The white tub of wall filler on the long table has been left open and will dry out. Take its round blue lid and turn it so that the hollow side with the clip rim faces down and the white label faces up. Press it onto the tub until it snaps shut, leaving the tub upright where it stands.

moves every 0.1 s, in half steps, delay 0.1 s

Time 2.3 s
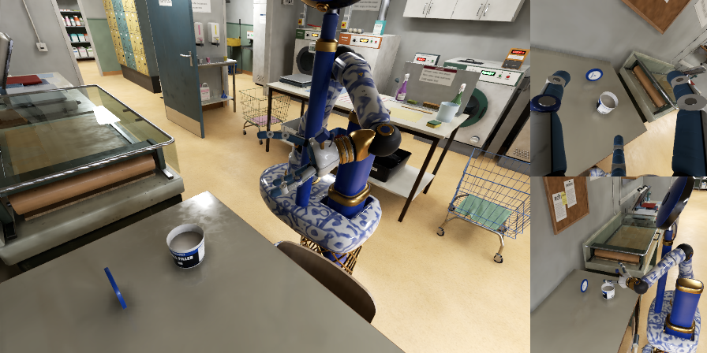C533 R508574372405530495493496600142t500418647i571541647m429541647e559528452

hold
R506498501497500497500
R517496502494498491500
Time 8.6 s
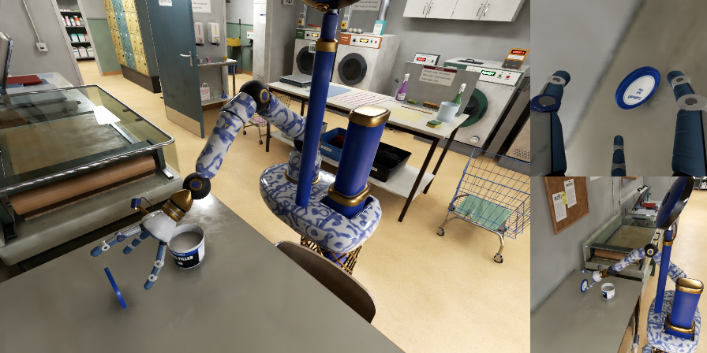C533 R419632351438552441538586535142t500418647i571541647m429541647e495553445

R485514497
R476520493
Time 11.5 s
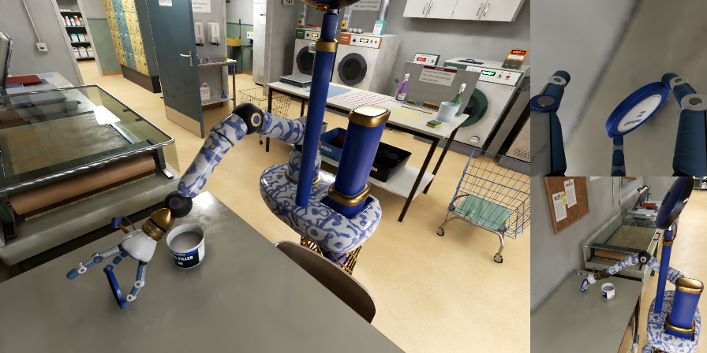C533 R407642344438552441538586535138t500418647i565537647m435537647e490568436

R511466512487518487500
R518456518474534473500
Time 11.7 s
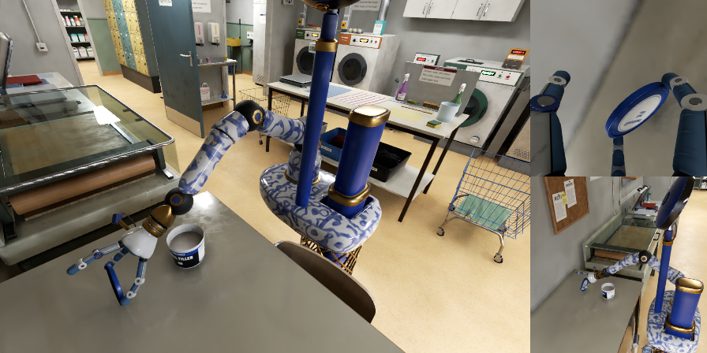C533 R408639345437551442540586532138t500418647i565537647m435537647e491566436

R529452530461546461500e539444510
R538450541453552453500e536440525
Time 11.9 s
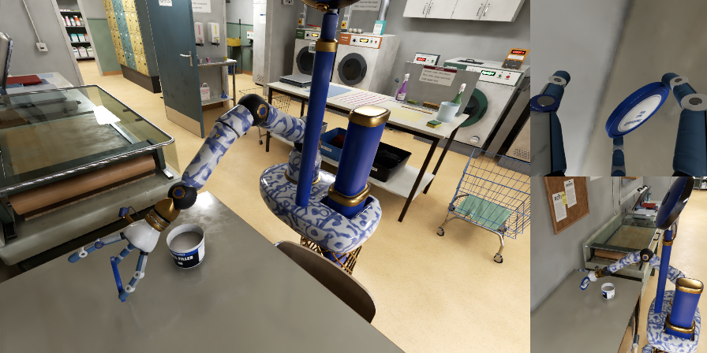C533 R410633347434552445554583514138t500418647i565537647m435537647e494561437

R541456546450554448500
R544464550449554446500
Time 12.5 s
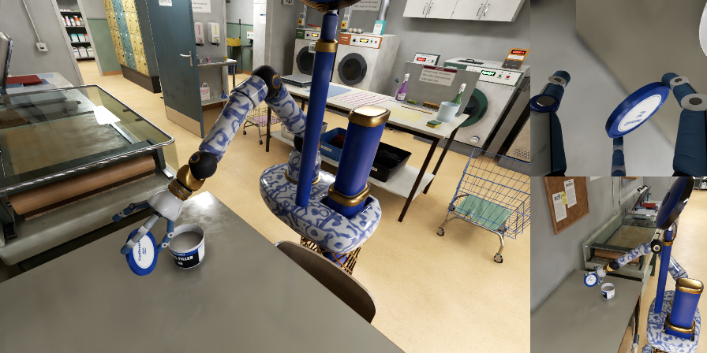C533 R425622363438562452573525437138t500418647i565537647m435537647e503543450

R547494557456552438500
R549500557458554438500
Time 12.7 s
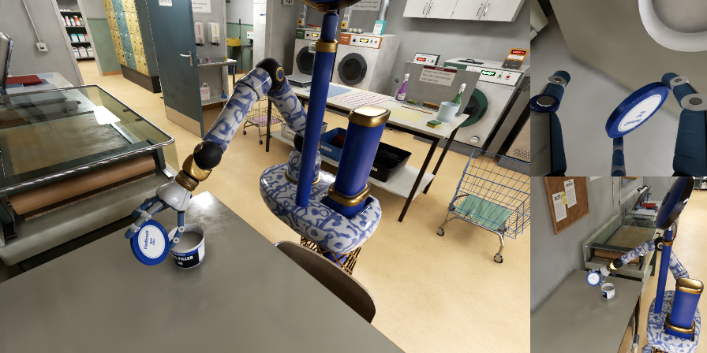C533 R430621369442566452562497422138t500418647i565537647m435537647e506539455

R549506557462554437500
R549512555467556434500
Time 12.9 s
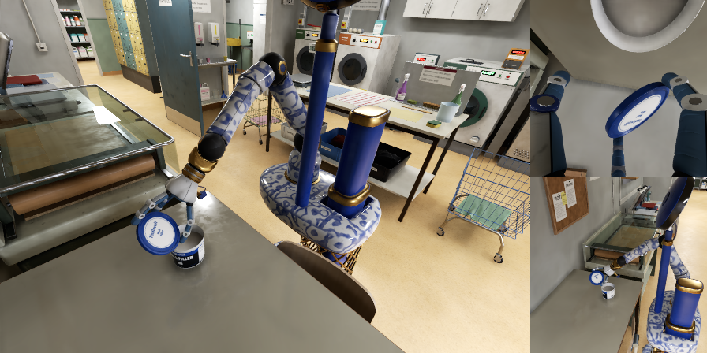C533 R435621376448571452541472413138t500418647i565537647m435537647e508535461

R547520555471558435500
R544528552476556436500
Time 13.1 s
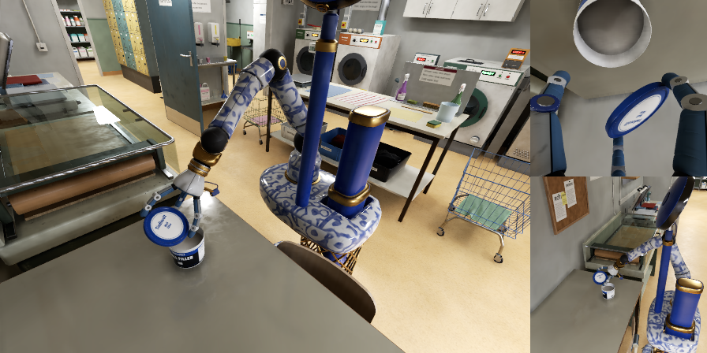C533 R441623382456577453513454412138t500418647i565537647m435537647e508534467

R538532543481550443500
R528534535488542454500
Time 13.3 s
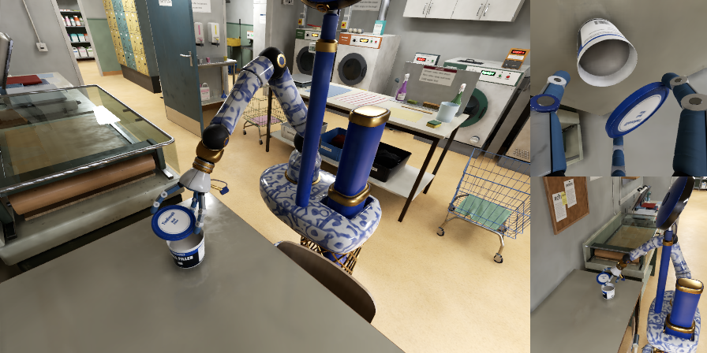C533 R446626387464582455483447417138t500418647i565537647m435537647e508533472

R519530522493530469500
R509522512496518480500
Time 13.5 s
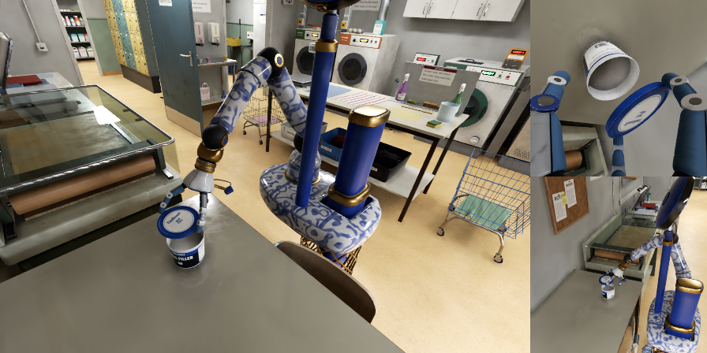C533 R449630390470585456463447423138t500418647i565537647m435537647e507533475

R503512505498508490500
hold
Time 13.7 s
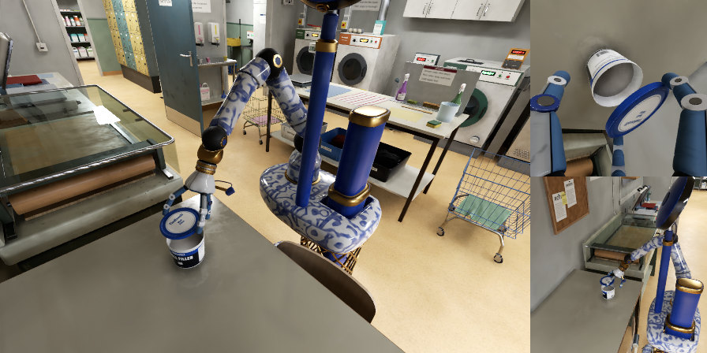C533 R450632391473586456456449427138t500418647i565537647m435537647e506534475

R500500500502500500500
hold
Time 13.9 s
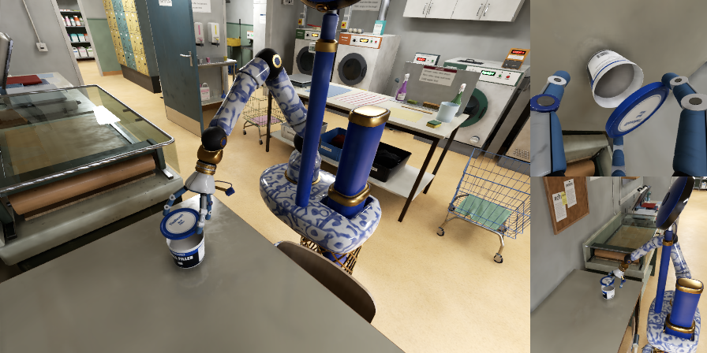C533 R450632391473586457455449427138t500418647i565537647m435537647e505534476

hold
R502514500498500502500
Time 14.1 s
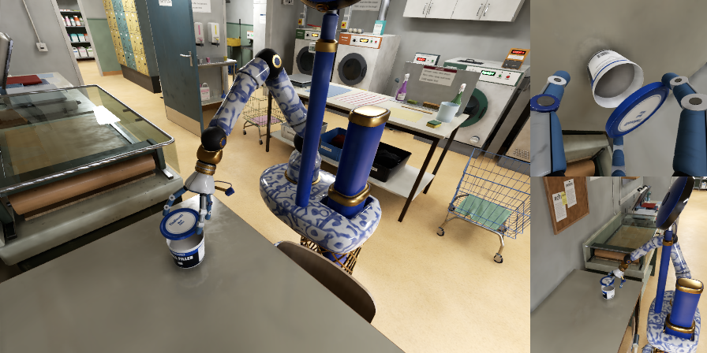C533 R450632391473586457455449426138t500418647i565537647m435537647e505534475

R504532499
R503542497
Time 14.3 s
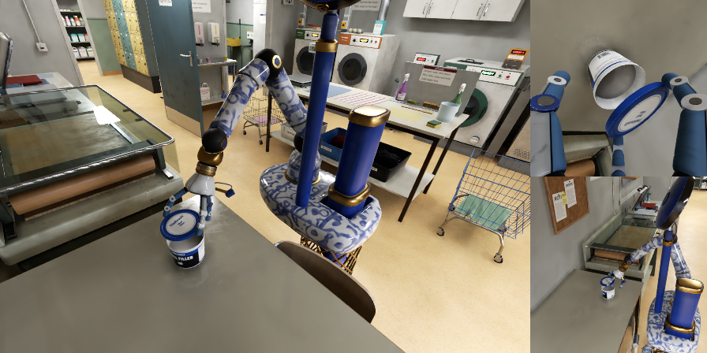C533 R450635391472586457455449427138t500418647i565537647m435537647e505535475

R502544498
R502536500
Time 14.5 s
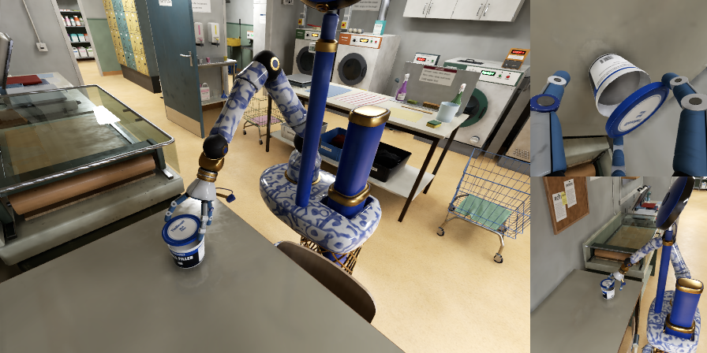C533 R450640391473586456455448427138t500418647i565537647m435537647e504536473

R502526500
R500518500
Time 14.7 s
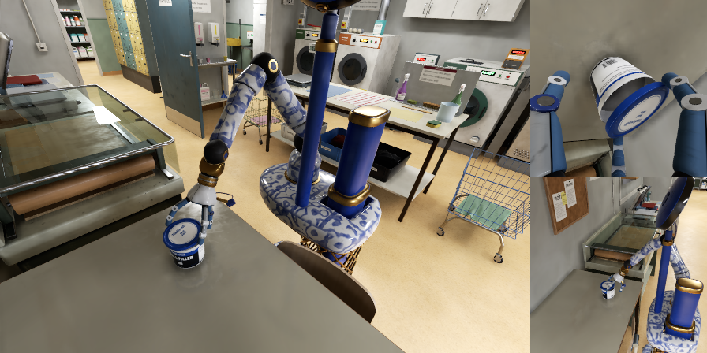C533 R450643391473586456456449427138t500418647i565537647m435537647e502537471

R500512500
R500508502
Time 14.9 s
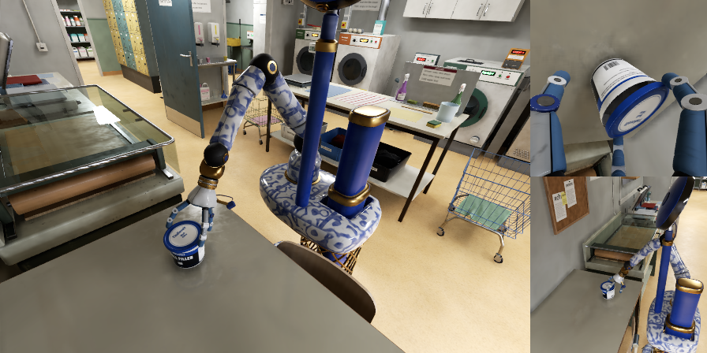C533 R450645391472586456455448427138t500418647i565537647m435537647e502538469

R500506502
R503504503
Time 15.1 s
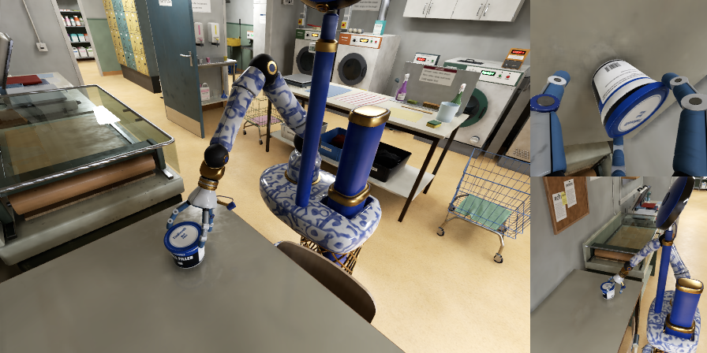C533 R450646391472586457456449427138t500418647i565537647m435537647e501538469

R504502507498500500500
R504502507497500503500
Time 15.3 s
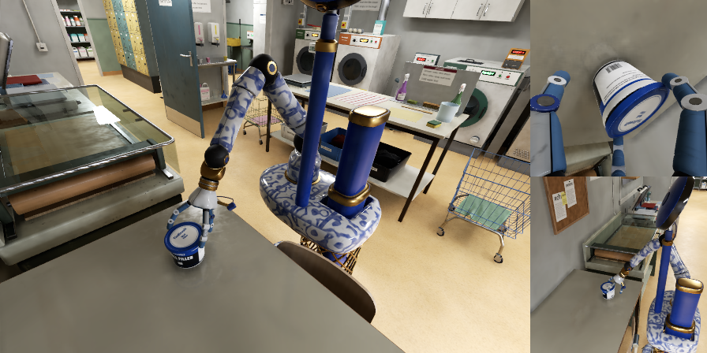C533 R451647392472586456456448427138t500418647i565537647m435537646e502538469

R504504507497500503500
R503506503495500503500
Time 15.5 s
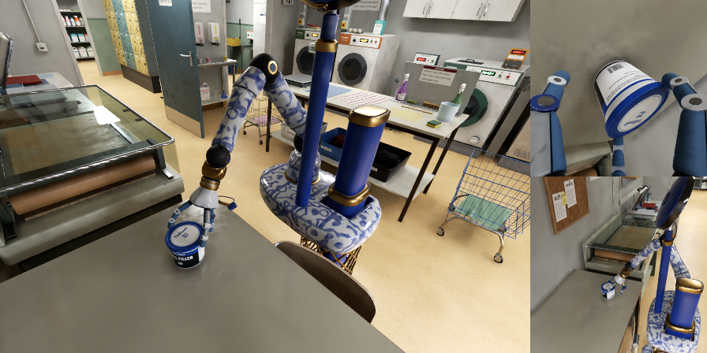C533 R451647392471585455456447428138t500418647i565537646m435537646e502537469

R500506502493500504500
R500506500493500504500
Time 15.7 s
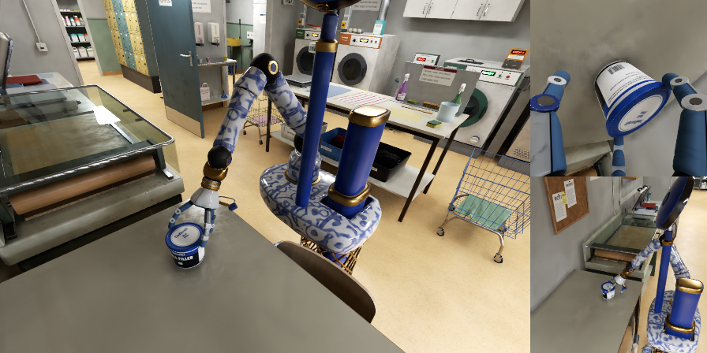C533 R451648392470583453457444429138t500418647i565537646m435537646e503537469

R500506500493500504500
hold
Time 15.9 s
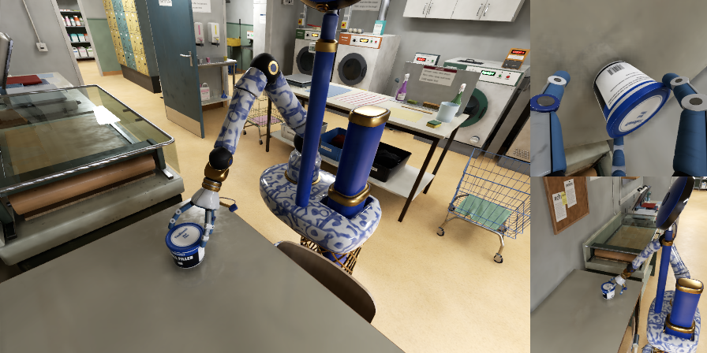C533 R451648392469581451458442430139t500418647i565537646m435537646e503537468

hold
hold
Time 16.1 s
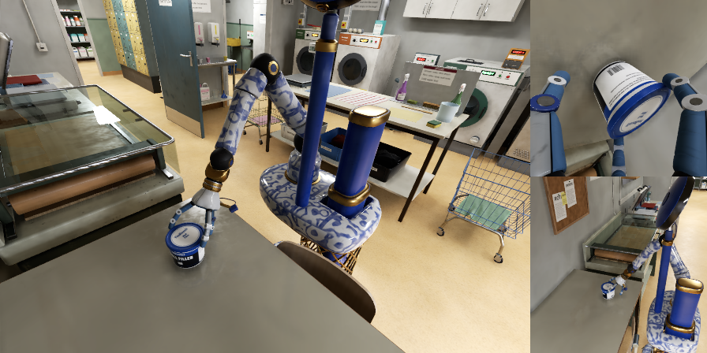C533 R451648392469581450458441431139t500418647i565538646m435538646e503537468

Ri498499501m502499501
R500498500i500499500m501500500
R500496500t500499500i501500500m499500500
R500494500i501501500m498501500
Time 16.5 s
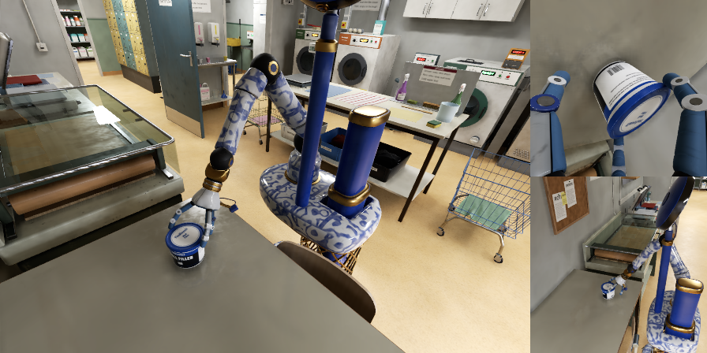C533 R451648392469581450458441431139t500418647i566538646m435538646e503537468

R500488500i502502500
R500480500i503502500m497502500
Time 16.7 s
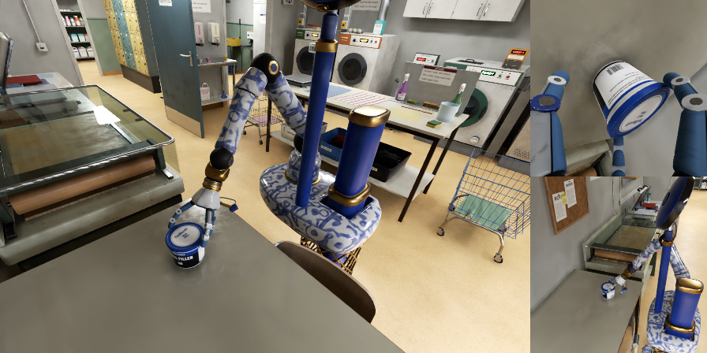C533 R451647392469581450458441431142t500417647i567538646m433538646e503537468

R500470500i504503500m496503500
R498460498t500501500
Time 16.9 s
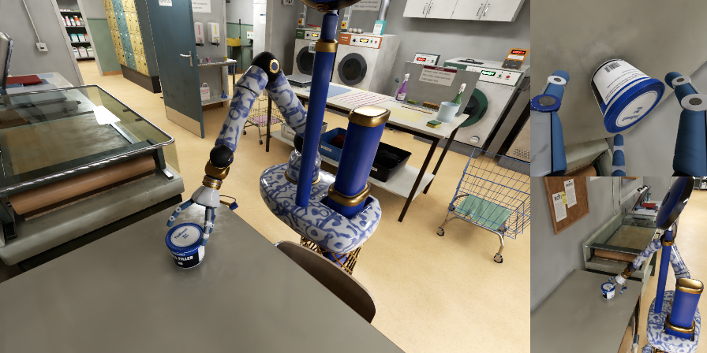C533 R451645392469581450458441431142t500417647i569540646m432539646e504536470

R494442491502500500500
R489424480503500497500i500500501
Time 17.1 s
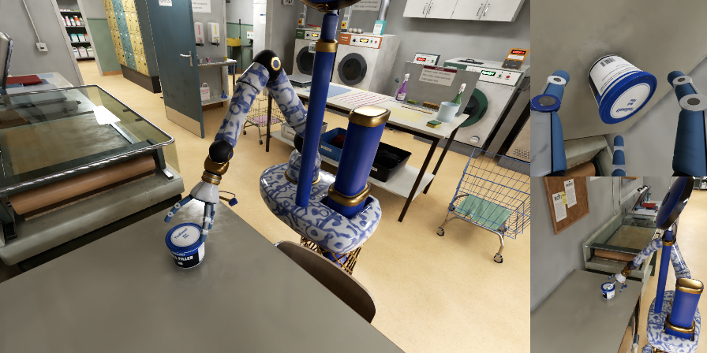C533 R451640392469581450458441431142t500418647i571541646m429541646e505535472

R480422465507500496500
R473434451509500494500
